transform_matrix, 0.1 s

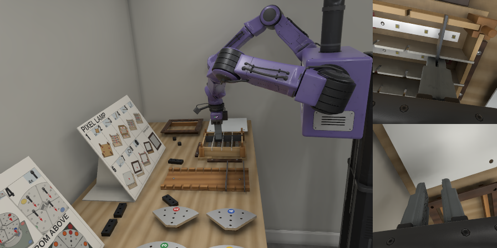R 530 -340 131, 0 0 -100, 0 100 0, 23. L 464 -85 51, -3 0 -100, 17 -99 0, 2. Base. Camera 169 1060 531, 34 -88 -33, -94 -33 -8
right matrix: -1.000 -0.002 0.005 0.530 -0.002 1.000 0.001 -0.340 -0.005 0.001 -1.000 0.131; gripper: 0.023
left matrix: 0.986 0.167 -0.026 0.464 0.167 -0.986 -0.001 -0.085 -0.025 -0.003 -1.000 0.051; gripper: 0.002
base: 0.000 0.000 0.000

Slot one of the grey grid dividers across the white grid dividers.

right matrix: -1.000 -0.002 0.004 0.531 -0.002 1.000 0.001 -0.340 -0.004 0.001 -1.000 0.131
left matrix: 0.985 0.166 -0.038 0.464 0.166 -0.986 -0.003 -0.085 -0.038 -0.004 -0.999 0.049; gripper: 0.012
